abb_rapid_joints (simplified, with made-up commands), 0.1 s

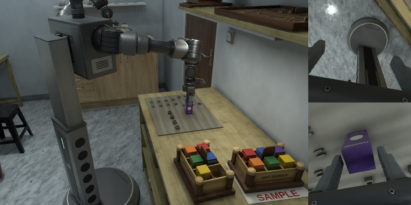R joints 79 37 -107 79 -65 -4 -8, 551 -340 95, 0 0 -100, -65 -76 0, 58. L joints 136 29 -111 144 -59 25 -156, 339 190 416, 0 0 -100, 0 -100 0, 110. Torso joints 865. Base. Camera -519 -1152 770, 61 65 -46, 72 -69 -2
T_ROB_R: MoveAbsJ [79.1,37.3,-107.1,78.7,-65.2,-4.1,-7.6], v10, fine, tool0;
T_ROB_R: g_MoveTo 58.2;
T_ROB_L: MoveAbsJ [135.6,28.9,-111.0,143.9,-59.2,25.3,-155.6], v10, fine, tool0;
T_ROB_L: g_MoveTo 110.0;
Set_torso [864.7];
Set_base [0.0,0.0,0.0];

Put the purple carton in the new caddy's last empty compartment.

T_ROB_R: MoveAbsJ [78.6,37.2,-107.1,78.3,-64.7,-4.3,-7.9], v40, fine, tool0;
T_ROB_L: MoveAbsJ [135.7,28.9,-110.9,144.0,-59.2,25.3,-155.5], v10, fine, tool0;
